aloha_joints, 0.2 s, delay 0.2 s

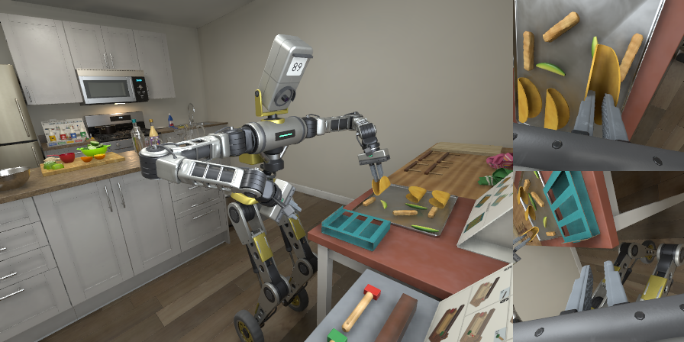R joints 90 85 -102 122 -52 55 -160, 334 -206 118, 2 74 -67, -2 -67 -74, 17. L joints 88 77 -91 133 -107 80 -29, 377 287 105, 30 2 -95, -95 -7 -30, 11. Torso joints 382. Base. Camera 785 -723 468, -74 61 -29, 65 76 -6
[1.544, 1.350, -1.589, 2.317, -1.875, 1.389, -0.498, 0.10, 1.567, 1.492, -1.776, 2.137, -0.901, 0.953, -2.784, 0.16, 0.382, 0.000, 0.000, 0.000]

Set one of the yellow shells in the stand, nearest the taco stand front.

[1.612, 0.973, -1.613, 2.240, -1.697, 1.518, -0.213, 0.12, 1.566, 1.494, -1.763, 2.138, -0.899, 0.962, -2.777, 0.16, 0.378, 0.000, 0.000, 0.000]
